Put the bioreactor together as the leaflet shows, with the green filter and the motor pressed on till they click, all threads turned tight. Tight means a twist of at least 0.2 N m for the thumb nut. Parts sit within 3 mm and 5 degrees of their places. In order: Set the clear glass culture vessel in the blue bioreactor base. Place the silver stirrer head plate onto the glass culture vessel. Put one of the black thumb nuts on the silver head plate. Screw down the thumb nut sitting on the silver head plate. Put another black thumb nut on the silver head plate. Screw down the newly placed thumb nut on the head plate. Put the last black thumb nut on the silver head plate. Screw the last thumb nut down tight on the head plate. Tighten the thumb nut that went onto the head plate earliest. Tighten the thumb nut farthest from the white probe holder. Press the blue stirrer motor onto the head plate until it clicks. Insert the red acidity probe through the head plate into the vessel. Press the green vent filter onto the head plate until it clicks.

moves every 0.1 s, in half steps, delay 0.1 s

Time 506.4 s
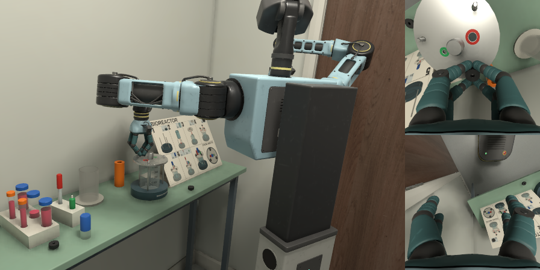C514 R585529592500600500414500449112t519434631i519566631m481566631r481434631e652480554 L446591546500600500410500457000t518508631i519493631m481493631r481508631e440522470

L500498498500632502500t500477488i500530479m500529480r500470480
L500498498500634502500t500467476i500543458m500542460r500457459
L502498498500634500500t500468474i500543454m500543455r500456454
L500498498500634500500
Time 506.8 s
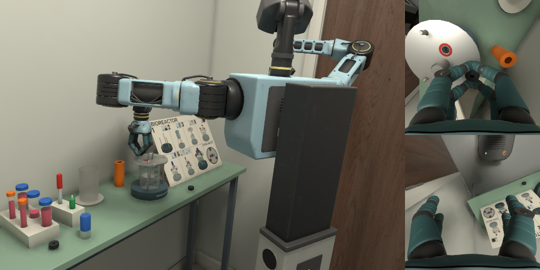C514 R585529592500600500414500449112t519434631i519566631m481566631r481434631e652480555 L445591546500600500407500538000t519503629i519497630m481497629r481504630e440522470

L500498498500632500500e500496502
L500498498502632500500i500543453
L500496498502632500500m500540457
L500496498500634500500
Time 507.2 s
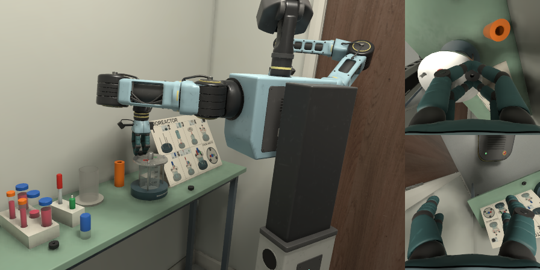C514 R585529592500600500414500449112t519434631i519566631m481566631r481434631e652480554 L445591546500600500466500594000t519503629i519496630m481498629r481504630e440522470

L500498498500634500500
L500498498500632500500e499496504
L500498498502632500500
L500496498502632500500t499471476
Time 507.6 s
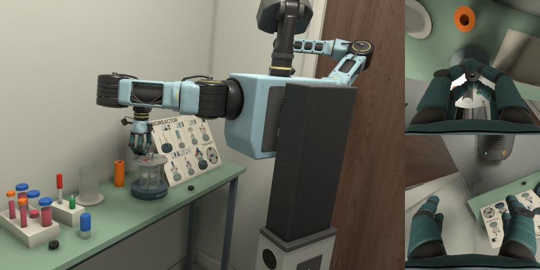C514 R585529592500600500414500449112t519434631i519566631m481566631r481434631e652480554 L445591546500600500547500588000t519502628i519495630m481498628r481504630e440522470

L500498498500634500500t499473478i500545452
L500498498500634500500
L500498498500632500500
L500496498500632500500i500546451m500538460e500496502
